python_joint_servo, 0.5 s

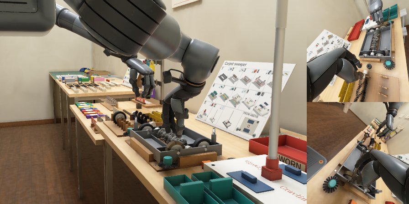R joints 23 54 -50 117 76 -57 -43, 424 -94 919, 0 0 -100, -4 100 0, 30, tips 17 24 124, 26 70 125, 6 70 124, -13 40 67. L joints 7 87 -39 128 69 -31 -2, 446 260 973, -1 0 -100, -68 73 1, 12, tips 17 -33 123, 25 -61 125, 6 -61 124, -13 -40 66. Torso joints 796. Base. Camera 82 -846 1130, 34 92 -16, 94 -35 0
right.servo_j([0.410, 0.948, -0.871, 2.042, 1.327, -1.000, -0.755])
right.gripper.move(0.030)
right.move_thumb(0.017, 0.024, 0.124)
right.move_index(0.026, 0.070, 0.125)
right.move_middle(0.006, 0.070, 0.124)
right.move_ring(-0.013, 0.040, 0.067)
left.servo_j([0.130, 1.525, -0.677, 2.241, 1.198, -0.540, -0.032])
left.gripper.move(0.012)
left.move_thumb(0.017, -0.033, 0.123)
left.move_index(0.025, -0.061, 0.125)
left.move_middle(0.006, -0.061, 0.124)
left.move_ring(-0.013, -0.040, 0.066)
torso.move(0.796)
base.move(0.000, 0.000, 0.000)

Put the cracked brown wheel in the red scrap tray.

right.servo_j([0.403, 0.930, -0.884, 2.014, 1.314, -0.986, -0.771])
right.move_thumb(0.017, 0.023, 0.124)
left.servo_j([0.131, 1.524, -0.678, 2.240, 1.199, -0.540, -0.033])
left.move_thumb(0.017, -0.032, 0.123)
left.move_index(0.025, -0.062, 0.125)
left.move_middle(0.006, -0.061, 0.125)
